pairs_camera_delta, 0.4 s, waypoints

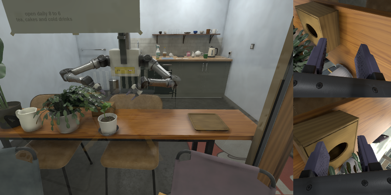R -389 -17 1282, 68 71 18, 73 -67 -14, 50. L -140 -10 1265, -69 68 27, 71 71 2, 50. Base. Camera 601, -1 -93 -38

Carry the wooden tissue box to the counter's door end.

R: position x=+1 y=+0 z=+0 | L: position x=+1 y=+0 z=+0 | base forward=+1 left=-67 turn_left=+0.0
